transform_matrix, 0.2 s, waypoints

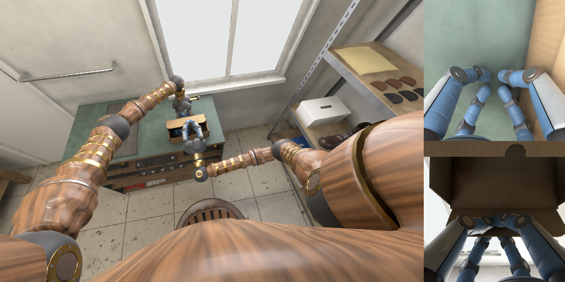R 605 -5 179, 97 1 23, -17 71 69, 5, tips 0 -9 178, 12 0 178, -2 16 179, -15 3 179. L 803 23 19, -1 0 -100, -69 -73 0, 25, tips 0 23 179, 23 0 179, 0 -22 179, -22 0 179. Base. Camera 103 -15 840, 48 -11 -87, -22 -98 0
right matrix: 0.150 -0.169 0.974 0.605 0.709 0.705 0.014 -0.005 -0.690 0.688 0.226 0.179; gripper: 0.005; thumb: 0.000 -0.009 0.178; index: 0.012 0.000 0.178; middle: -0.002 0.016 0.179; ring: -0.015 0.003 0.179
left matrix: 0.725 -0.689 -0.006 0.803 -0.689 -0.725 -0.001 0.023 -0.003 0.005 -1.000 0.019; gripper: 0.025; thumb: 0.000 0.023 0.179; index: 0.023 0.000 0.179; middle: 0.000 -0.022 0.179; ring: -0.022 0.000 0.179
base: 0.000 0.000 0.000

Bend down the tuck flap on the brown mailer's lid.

right matrix: 0.144 -0.165 0.976 0.625 0.709 0.705 0.014 -0.006 -0.690 0.690 0.219 0.169; gripper: 0.000; thumb: 0.000 0.002 0.172; index: -0.005 0.001 0.167; middle: 0.005 -0.002 0.169; ring: 0.002 -0.004 0.169
left matrix: 0.721 -0.693 -0.003 0.802 -0.693 -0.721 -0.003 0.023 0.000 0.005 -1.000 0.020; gripper: 0.026; thumb: 0.000 0.023 0.178; index: 0.023 0.001 0.179; middle: 0.000 -0.023 0.178
